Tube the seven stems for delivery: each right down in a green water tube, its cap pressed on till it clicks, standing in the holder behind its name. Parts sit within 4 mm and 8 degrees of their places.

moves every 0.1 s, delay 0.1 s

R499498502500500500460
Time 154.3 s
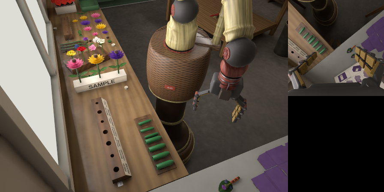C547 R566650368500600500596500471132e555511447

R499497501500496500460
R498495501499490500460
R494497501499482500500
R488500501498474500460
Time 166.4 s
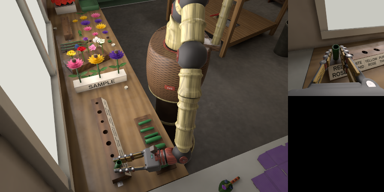C547 R472710344402517488488500599029e543607404

R500500501
hold
hold
hold
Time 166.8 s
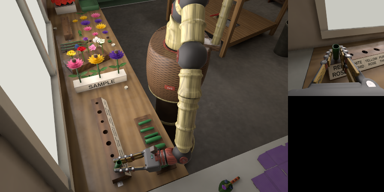C547 R472711343402517488488500599027e543608404

R499498502500500500507
R499497502
hold
R499499501
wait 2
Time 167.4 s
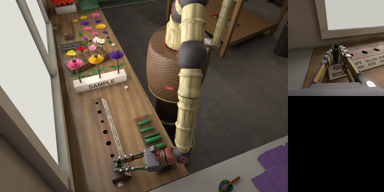C547 R472711344402517488488500599027e543608404

hold
hold
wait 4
R505495502
R513489503
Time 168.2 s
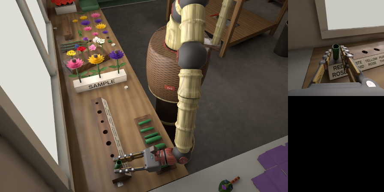C547 R472711343402517488488500599034e543608404

R519485503500499496500
R519484503501498491500
R517485504502498482500
R517486505504498474500
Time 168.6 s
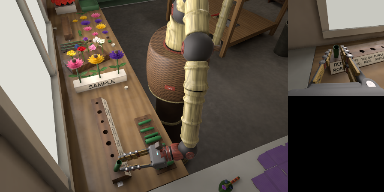C547 R479706344404525487486500599034e546600405

R518486507505498467500
R521488510506498464500
R523490513507498463500
R526493517507498463500
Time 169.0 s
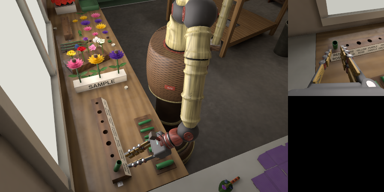C547 R487702347424564487483500598034e544573413

R526496521507497465500
R526499525507496466500
R525502528507495469500
R522505528507495472500
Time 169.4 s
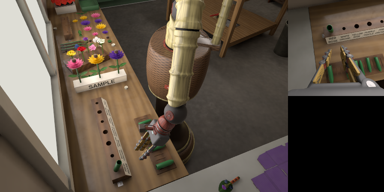C547 R497701355456589491478499598034e536552419

R520508528507495475500
R517509526506494477500
R515511525506494479500
R511511521506494481500
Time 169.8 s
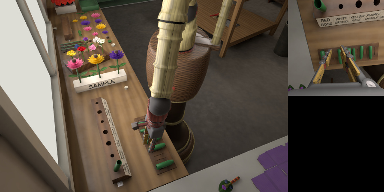C547 R506704366492600498470500595034e526543416

R508511516505495484500
R504508509504497487500
R502506505503498490500
R500503502502499494500
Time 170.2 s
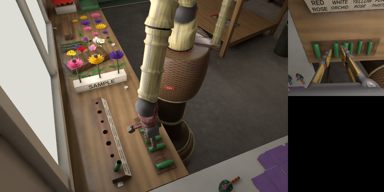C547 R509708371510599504465500594034e518547414

hold
hold
hold
hold
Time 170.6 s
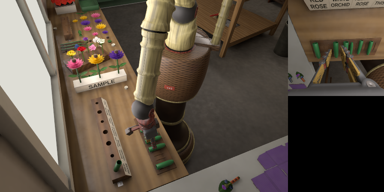C547 R509710371516599506464500593034e516549414

R500507502500500500497
R500516502
R500524502500500499500
R499524500
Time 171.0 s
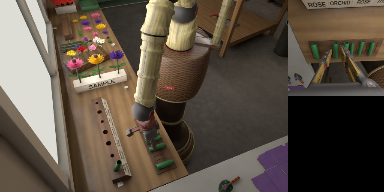C547 R509713372516599507464499593033e516551412

R500521502
R500515502
R500507501
hold
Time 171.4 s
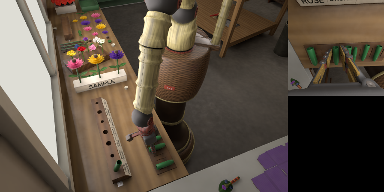C547 R509722372517598507464500593031e514558409

hold
R500498501500500500489
hold
hold
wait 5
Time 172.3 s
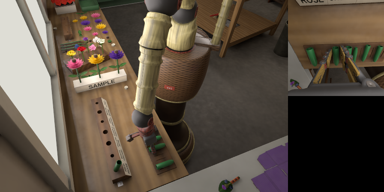C547 R509722372516598507464500593031e514559409

hold
hold
hold
hold
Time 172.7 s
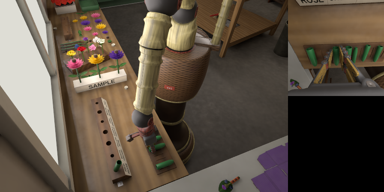C547 R509722372516598507464500593023e514559409

R500498501499500500495
hold
hold
R500499502
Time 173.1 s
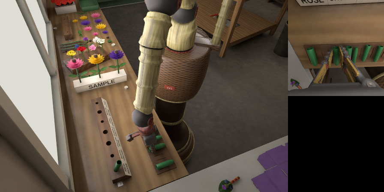C547 R509722371516598506464500593023e514559409

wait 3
R499487501500500501500
R499475501500501502500
R495464500497503508500
R491461500496504514500
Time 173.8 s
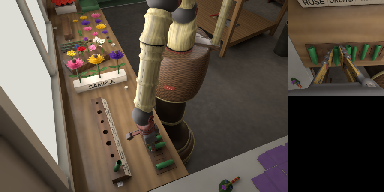C547 R509718371515599506464500593023e515555411

R482460499494506519500
R475461499494508521500
R469464500494509521500
R464469503495508522500
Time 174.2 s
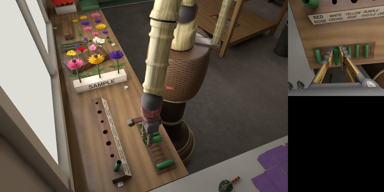C547 R502703371493600498472500596023e522541419

R460474507496507524500
R458479511495506526500
R455483516495504528500
R453488522494502531500
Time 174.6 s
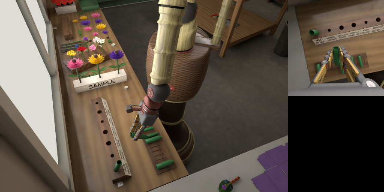C547 R490694373467594494480500598023e528538429

R451494527494500534500
R453500530494498535500
R458505529493497534500
R464508526493496533500e494552487
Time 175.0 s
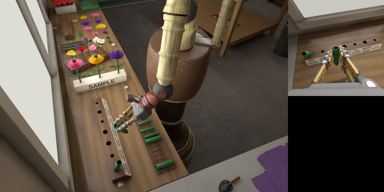C547 R469691383428569488482499598023e532550438

R471509520494496529500
R477509514495497524500e485549469
R483507509495498519500e486543469
R488506506496499516500
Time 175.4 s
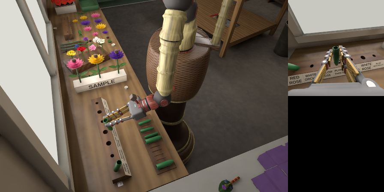C547 R458694390410539480478499598023e529569433

R492505504497500512500e492532482
R495501503498500508500
R498500503
hold
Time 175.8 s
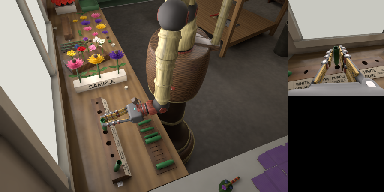C547 R453697392404519478477500597023e525581425

hold
hold
hold
hold
hold
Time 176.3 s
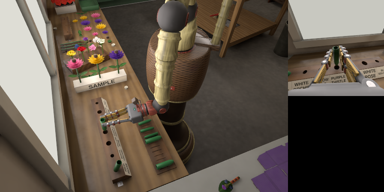C547 R453697393404518478477500597023e525582425

R500499501
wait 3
R499507501
R499515502500500501500
R500519502
R500517501
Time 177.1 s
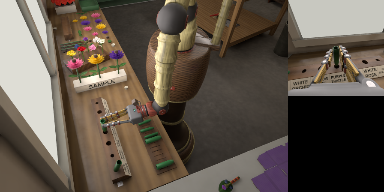C547 R453699392404518478478500597023e524585424

R500514501
R500514502
R500515501
R500520501
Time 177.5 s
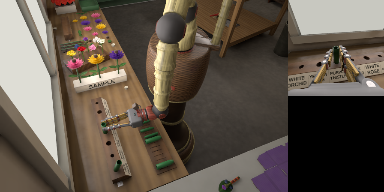C547 R453706392404516478478500597023e524592422

R499516501500500498506
R497509501500500498505
hold
hold
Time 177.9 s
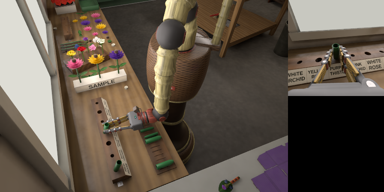C547 R453712392404516478478500598023e524597421

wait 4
R500499501500500500512
hold
hold
hold
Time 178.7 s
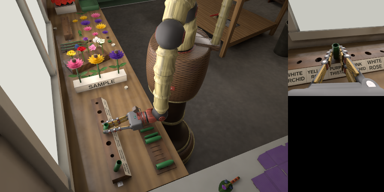C547 R453712392404517478477500597023e524597421

hold
hold
hold
hold
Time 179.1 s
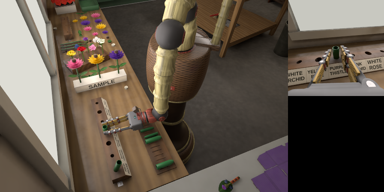C547 R453712392404517478477500597035e524597421

R504495503
R512490504
R518486504500500498500
R521484503501500493500
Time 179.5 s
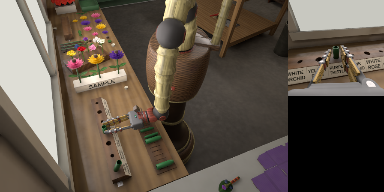C547 R454711393404517478477500597035e525595421

R522483497503500486500
R526483489505501479500
R532484477506502473500
R538486467507502469500
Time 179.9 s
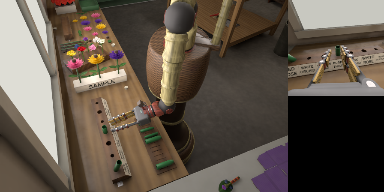C547 R464705392408534479477500597035e531578423

R543488459508502467500
R546492456507501467500
R548496454507500467500
R550500456507498468500
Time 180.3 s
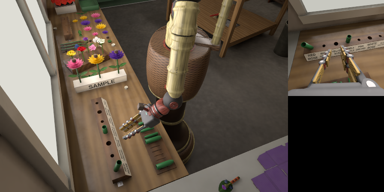C547 R481701377430570486480499598035e536555424

R547501459506497470500
R541503467505496474500
R535504473505495477500
R531506478505495479500
